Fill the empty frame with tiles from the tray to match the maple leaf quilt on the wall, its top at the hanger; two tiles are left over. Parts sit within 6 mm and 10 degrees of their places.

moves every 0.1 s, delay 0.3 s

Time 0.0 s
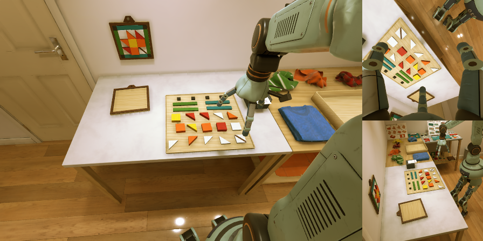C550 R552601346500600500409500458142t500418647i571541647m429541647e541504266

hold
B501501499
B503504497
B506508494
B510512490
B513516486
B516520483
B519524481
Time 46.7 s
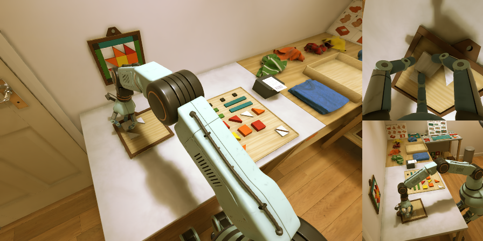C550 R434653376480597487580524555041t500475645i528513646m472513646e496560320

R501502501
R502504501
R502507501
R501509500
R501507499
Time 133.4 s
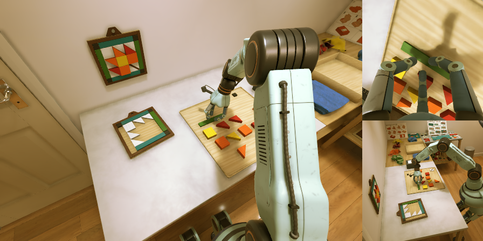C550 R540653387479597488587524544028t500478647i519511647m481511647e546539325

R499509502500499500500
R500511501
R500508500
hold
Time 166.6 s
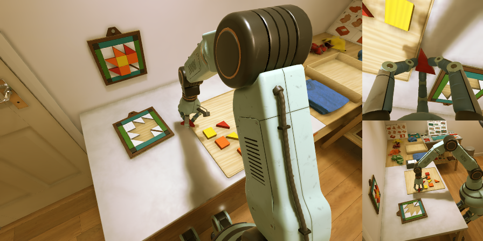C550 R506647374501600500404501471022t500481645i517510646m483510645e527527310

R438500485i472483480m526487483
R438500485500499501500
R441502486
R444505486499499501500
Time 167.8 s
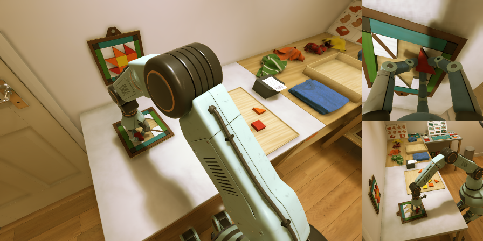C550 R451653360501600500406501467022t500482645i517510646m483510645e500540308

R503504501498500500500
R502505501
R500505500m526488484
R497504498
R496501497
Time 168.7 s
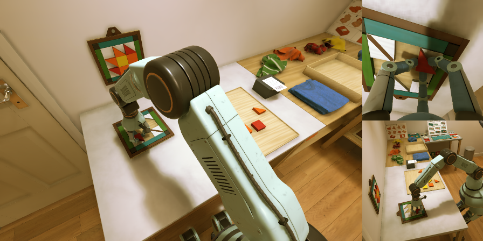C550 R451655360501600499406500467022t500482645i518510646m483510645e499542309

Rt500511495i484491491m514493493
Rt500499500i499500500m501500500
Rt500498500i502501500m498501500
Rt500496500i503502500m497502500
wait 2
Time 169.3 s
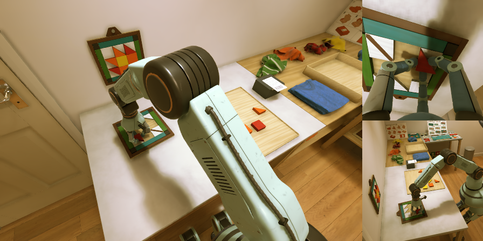C550 R451655360501600499406500467025t500480646i519511647m482511646e499542309

Rt500498500i501501500
Ri501501500m498500501
Rt500498501
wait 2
R502486500t500499500i501500500m499501500
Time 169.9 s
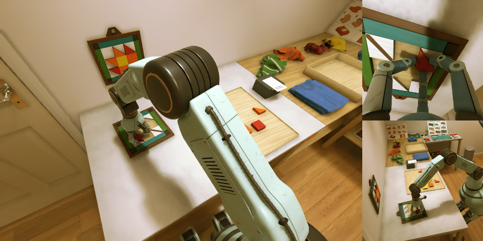C550 R451655360501600499406500467033t500476646i522513647m479512646e499542309

R508474501
R529478506500501500500
R551488511m499500500
R562495513
R566498513500501499500
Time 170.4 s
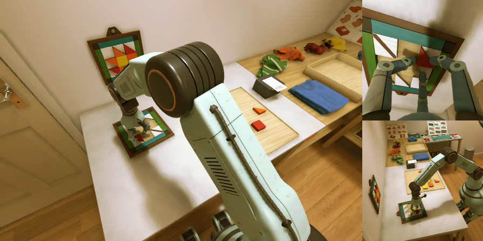C550 R452650360501600499406500467035t500474646i522513647m478513646e502538308

R567500513
R567501513500501500500
R566501513500501500500
R568500513
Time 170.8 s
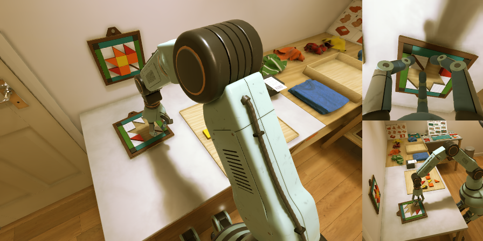C550 R477647365500600499405500468036t500474646i523513647m477513646e514530308

R565500513500501499500
R566500514501501499500
R567500513
R567500513500501499500
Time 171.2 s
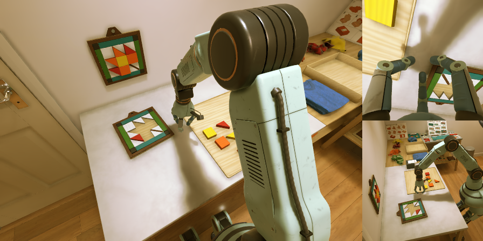C550 R506647370500600499405499470036t500474646i523513647m477513646e526526309

R564503513500501499500
R559507512
R542516508
R520523505
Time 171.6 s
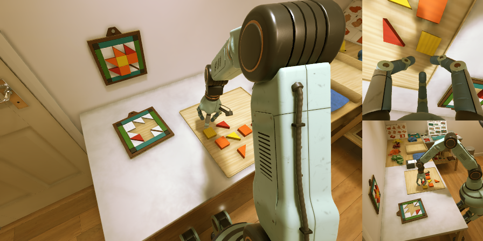C550 R535647376500600499404499471036t500474646i523513647m477513646e538526311

R506517502
hold
hold
hold
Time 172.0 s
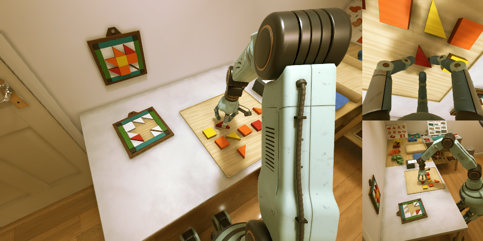C550 R553653379500600499404499471036t500474646i523513647m477513646e545530317

R499506501500501500500
R499511502
R500508502
hold
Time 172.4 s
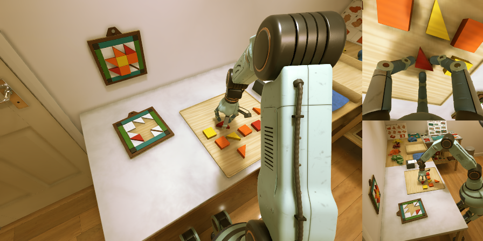C550 R554654379500600499404500471036t500474646i523513647m477513646e545531318

hold
hold
R499501500t500505500i496498500m504498500
hold
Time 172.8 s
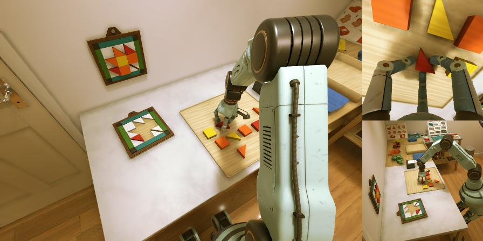C550 R554657380500600499404500472036t500474646i523513647m477513646e545533319

Rt500505500i496498500m504498500
R500500499t500505500i495498500m504498500
Rt500505500i495498500m504498500
Rt500503499i495497498m505497498
Rt500512494i484490491m516491491
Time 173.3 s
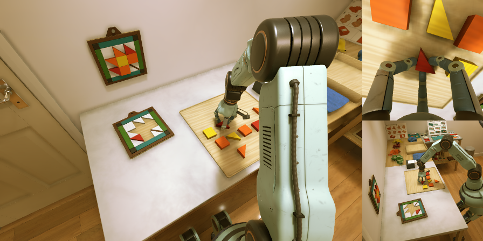C550 R553657380500600499404500472028t500478647i520511647m480511646e545533319

Rt500520489i475485483m525485484
R500498500t500523487i472483480m528485481
R500494500t500522488
R500485500t500521488m527486482
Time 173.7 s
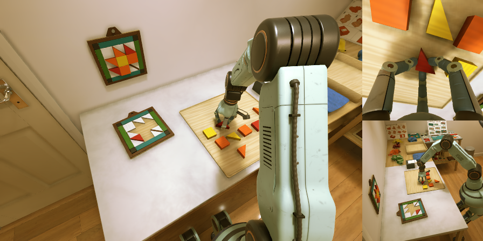C550 R553657379500600499404500472024t500480647i518510647m482510646e545533319

R497477500500503500500
R484476501500515500500
R470483502500527500500
R461490503500535500500
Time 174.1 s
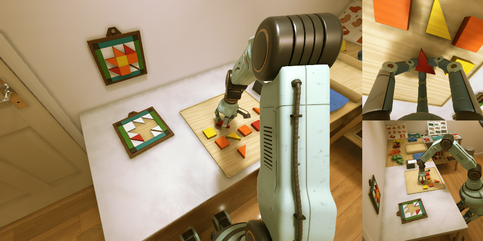C550 R553655379500600499404500472022t500482646i517510646m483509645e545531318

R457497503500539500500
R456500503500541500500
R455500503500542500500
R456500503500541500500
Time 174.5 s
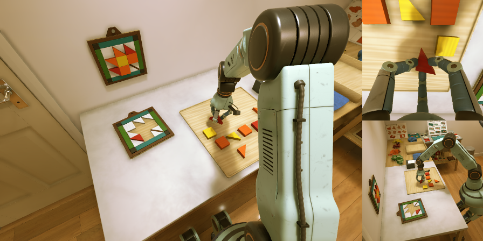C550 R542647380500600499400500507022t500482646i517510646m483509645e541528314

R456500502500542501500
R456500502500542501500
R456500502500540501500
R455500503500541500500
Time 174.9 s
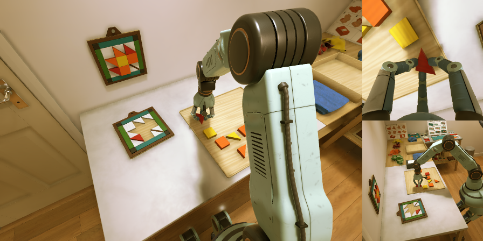C550 R523647382501600500422501563022t500482646i517510646m483509645e533530314

R455500503500542500500
R456500503500541501500
R457500503500541501500
R456500503500542500500m527487483
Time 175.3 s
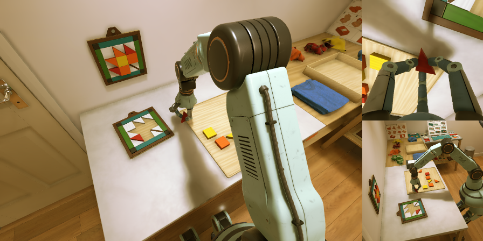C550 R504647383501600499473501596022t500482646i517510646m483509645e525533316

R455500502500542500500
R455500502501542501500
R456500503501541501500
R458501503500539500500
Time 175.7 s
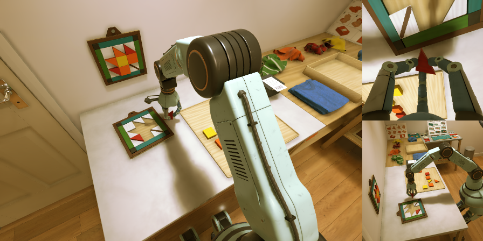C550 R485647385501600499533501594022t500482646i517510646m483510645e516539317

R460504503500537500500
R470513502500528500500
R483519501501516501500
R493514500501507501500
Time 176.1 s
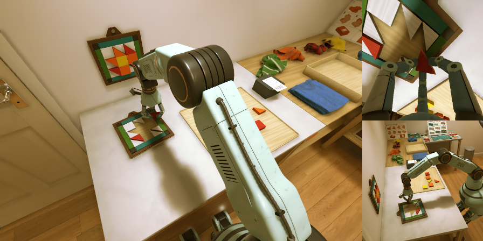C550 R466647386501600499581500558022t500482646i517510646m483510645e507547319

hold
hold
hold
R501503500501499500500
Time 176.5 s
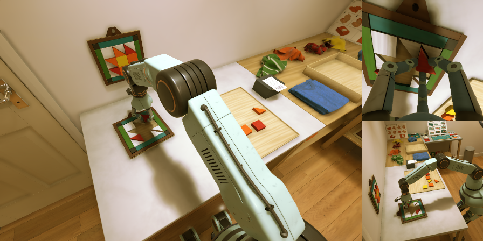C550 R457653386501600500594500533022t500482646i517510646m483510645e502554321

R501505500502499500500
R500506499502499500500
R500505500
R499503502
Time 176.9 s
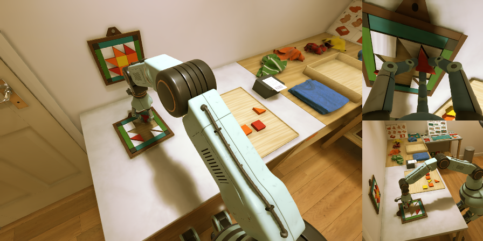C550 R457653386500600501594500533022t500482646i517510646m483510645e502554321

R498501504
R498501504
R498500504
hold
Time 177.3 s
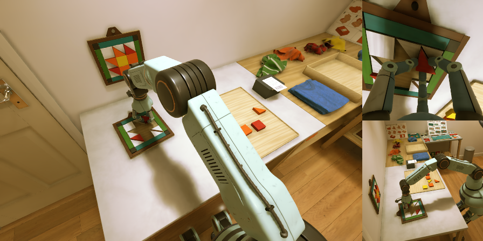C550 R457655387500600502594499534022t500482646i517510646m483510645e501554321

hold
R500500500
hold
Rt500515492i478486486m521490488
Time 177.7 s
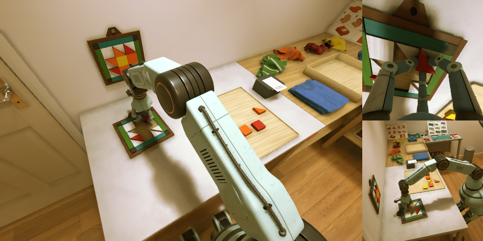C550 R456655388500600502594499534022t500482646i517510646m483510645e501556321

Rt500505498i492495497m508496497
Rt500499500i501500500m499500500
Rt500497500i502502500m497502500
Rt500496500i503502500m497502500
hold
Ri502501500
Rt500498500m499501500
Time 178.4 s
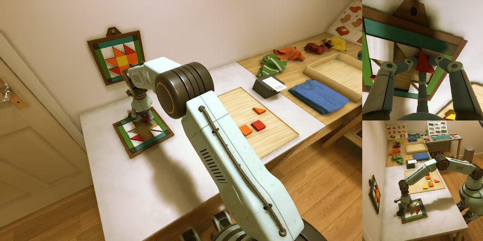C550 R456655388500600502594499534027t500479646i520511647m481511646e501556321

Rm499501500
Rm498501501
Rt500499501
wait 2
R502486499t500499500i501500500
R508474497
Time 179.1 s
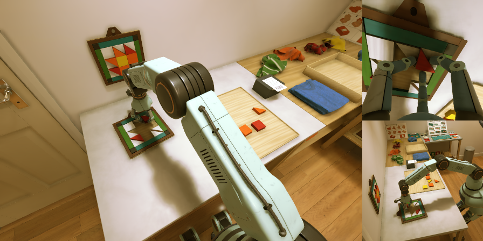C550 R456655388500600502594499534035t500475647i522513647m478513647e501556321

R529477489500497499500
R549489480499495499500
R560496476499494500500
R562499476499493500500
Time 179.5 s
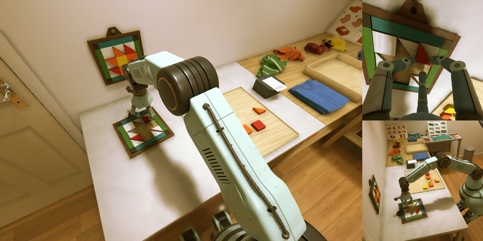C550 R459649387500600503594499535036t500474647i523513647m478513647e503552320

R563500475499493499500
R564500474499494499500
R564500474499494499500
R563500476499493499500
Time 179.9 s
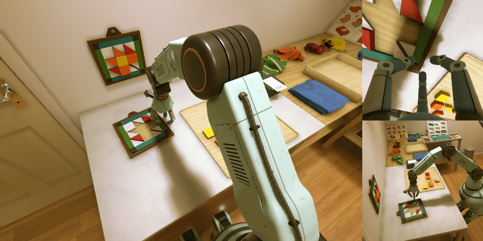C550 R484647377500600502590499544036t500474647i523513647m478513647e515535313

R563500476499493499500
R564500475499493500500
R563500475499494500500
R562500476499494499500
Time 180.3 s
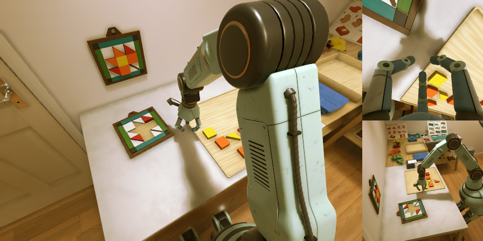C550 R512647365500600502585499552036t500474647i523513647m478513647e528524306

R564500475499493499500
R564501475499493499500
R562503476499494499500
R558506479499494499500
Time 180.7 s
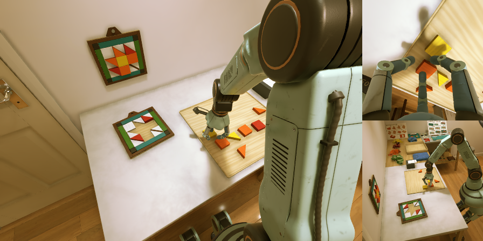C550 R539647354499600501580500561036t500474647i523513647m478513647e538517299

R541515485499496499500
R521522492499498498500
R508517498
hold
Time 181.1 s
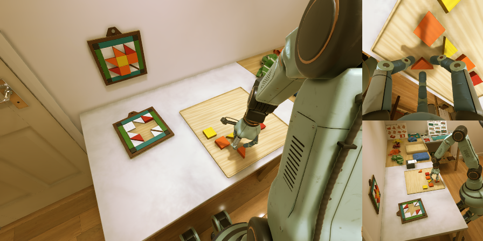C550 R564649344499600500574501568036t500474647i523513647m478513647e547515296

R500501500500500500500
hold
hold
R500505501
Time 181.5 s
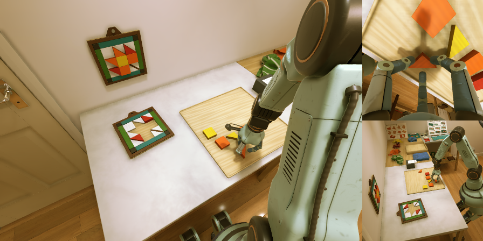C550 R568654342500600499573500568036t500474647i523513647m478513647e550517300

R500510501501500500500
R500508501
hold
hold
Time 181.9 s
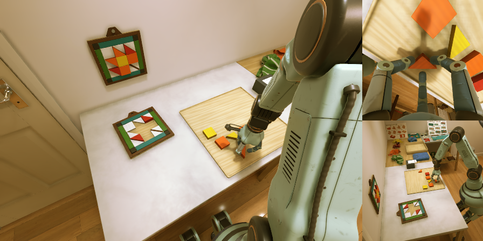C550 R568656343500600499573500568036t500474647i523513647m478513647e550518301

R500501499t500506500i495497500m505497500
hold
Rt500506500i495497500m505497500
Rt500506500i495497500m505497500
Rt500505498i493497497m507496497
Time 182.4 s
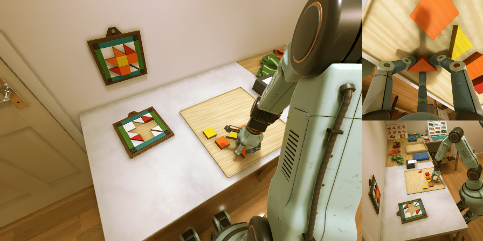C550 R568657342500600500573500568031t500476647i521512647m479512647e551519303

Rt500513493i483490490m518490490
Rt500521488i473485482m527484481
Rt500523487i472484480m529483479
R499498500i472485481
R499494500
